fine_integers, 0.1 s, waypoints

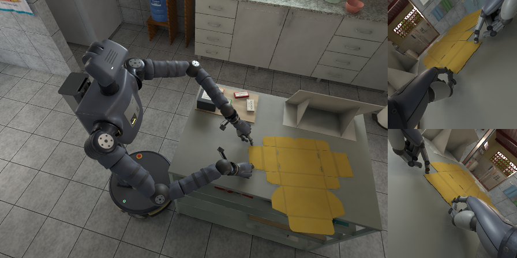R 697 -101 870, 15 6 -99, 91 39 16, 0, tips 33 78 95, 29 110 122, 6 40 64, -10 38 59, -22 37 54. L 688 113 870, 13 -4 -99, -94 32 -14, 0, tips 33 -78 95, 29 -109 122, 6 -40 64, -10 -38 59, -22 -37 55. Base. Camera 510 -628 2002, -8 56 -83, 99 16 1
69714,-10120,87034,16753,25412,2092,0,3305,7794,9452,2942,10995,12156,571,4010,6389,-970,3762,5878,-2208,3701,5435,68848,11260,86967,-17766,24845,-1669,0,3314,-7819,9477,2854,-10885,12195,566,-4024,6418,-975,-3776,5885,-2192,-3719,5471,0,0,0

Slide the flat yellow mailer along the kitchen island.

67445,-11296,86604,16710,25566,1831,0,3338,7863,9479,2936,10373,12304,582,4032,6476,-972,3767,5871,-2168,3726,5443,65995,10473,86581,-17713,25017,-1438,0,3313,-7813,9474,2951,-10404,12290,568,-4021,6423,-986,-3781,5848,-2158,-3730,5566,-3,0,9
